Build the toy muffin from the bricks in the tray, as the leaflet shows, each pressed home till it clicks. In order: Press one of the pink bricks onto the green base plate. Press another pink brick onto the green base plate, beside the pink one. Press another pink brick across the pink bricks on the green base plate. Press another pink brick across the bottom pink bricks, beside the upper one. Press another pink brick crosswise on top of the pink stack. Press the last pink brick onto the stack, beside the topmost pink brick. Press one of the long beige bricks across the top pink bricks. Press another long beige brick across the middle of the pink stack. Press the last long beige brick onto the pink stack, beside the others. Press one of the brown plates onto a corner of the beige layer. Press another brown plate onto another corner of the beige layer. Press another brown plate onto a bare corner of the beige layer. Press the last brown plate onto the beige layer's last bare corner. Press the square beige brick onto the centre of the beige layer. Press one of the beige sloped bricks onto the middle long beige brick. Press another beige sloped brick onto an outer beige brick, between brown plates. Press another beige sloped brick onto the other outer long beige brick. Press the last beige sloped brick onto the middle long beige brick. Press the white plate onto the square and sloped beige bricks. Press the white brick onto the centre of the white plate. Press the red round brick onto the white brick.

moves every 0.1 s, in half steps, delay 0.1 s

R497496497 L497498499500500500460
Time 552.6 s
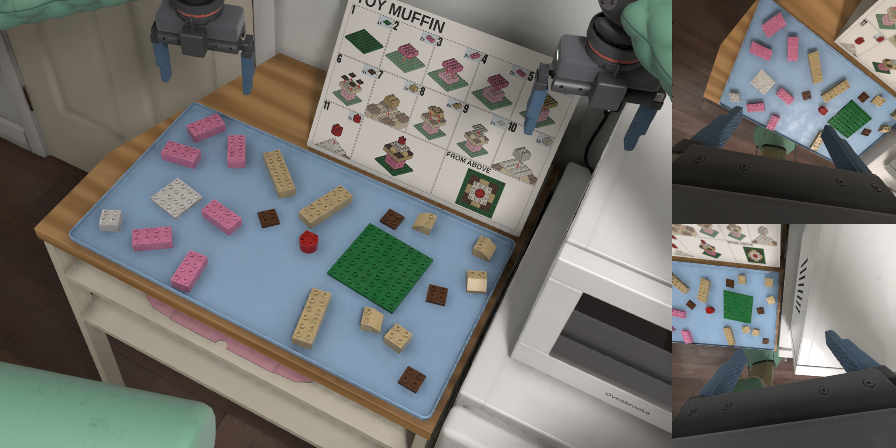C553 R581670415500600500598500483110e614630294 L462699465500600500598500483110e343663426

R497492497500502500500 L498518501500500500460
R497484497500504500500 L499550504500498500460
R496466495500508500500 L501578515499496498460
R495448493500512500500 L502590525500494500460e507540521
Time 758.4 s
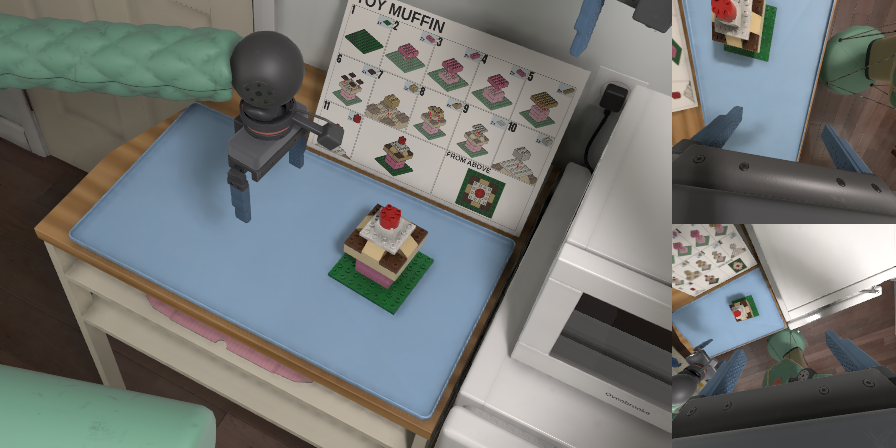C553 R578627394500600500578500438110e601618279 L486709424500600500443500418110e362672436

hold
hold
hold
hold
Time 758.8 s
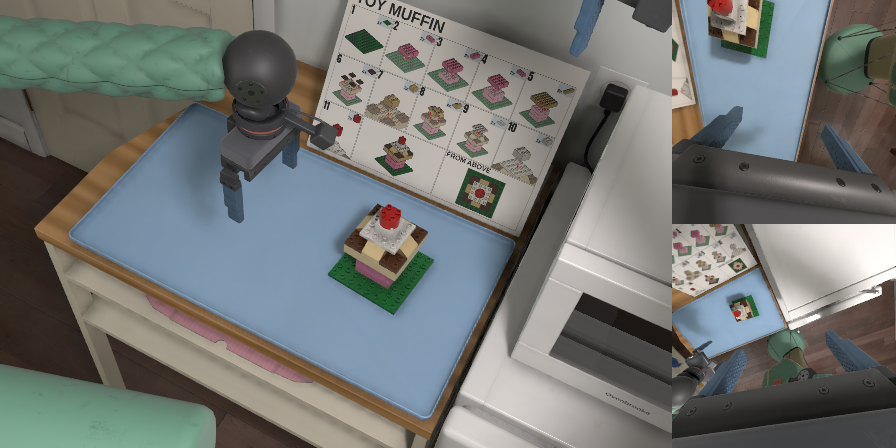C553 R578627394500600500578500438110e601618279 L484709424500600500443500418110e360672436

hold
hold
hold
hold
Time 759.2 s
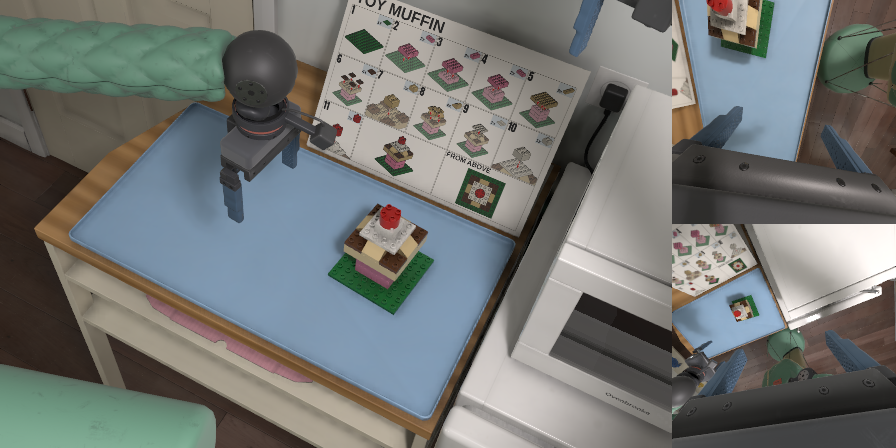C553 R578627394500600500578500438110e601618279 L484709424500600500443500418110e360672436

hold
hold
hold
hold
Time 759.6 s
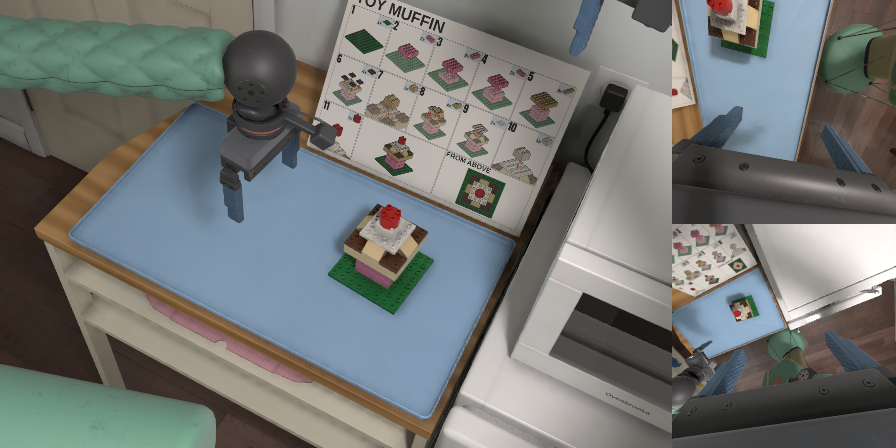C553 R578627394500600500578500438110e601618279 L484709424500600500443500418110e360672436

done
